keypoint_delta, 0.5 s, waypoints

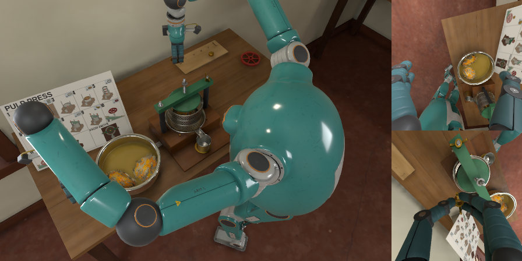R -54 731 820, 0 100 -1, 12 -1 -99, 7, tips 0 -10 145, 12 11 146, -12 16 147. L -320 713 349, 0 100 0, -38 0 92, 126, tips 0 88 137, 12 -87 139, -12 -87 139. Base. Camera 1104, 2 83 56, 100 -2 0

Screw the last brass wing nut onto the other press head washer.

R502500502500500492498500506t500511496i500494498m500487495 L502499502499500499499500499t500499501i500501500m500501500 B504507501
